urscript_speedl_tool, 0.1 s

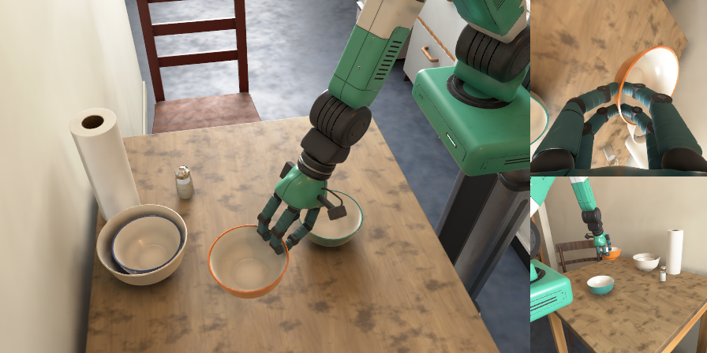R 21 687 512, -38 88 -30, -69 -48 -53, 0, tips 19 -5 145, 18 9 146, -18 8 146, -18 -6 145. Camera 841, 0 72 70, 100 0 0

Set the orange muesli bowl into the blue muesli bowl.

speedl(in_tool([-0.193, 0.154, 0.017, 0.05, -0.15, 0.29]), a=5)
rq_move(255)
set_thumb([0.000, 0.000, 0.000])
set_index([0.000, 0.000, 0.000])
set_middle([0.000, 0.000, 0.000])
set_ring([0.000, 0.000, 0.000])
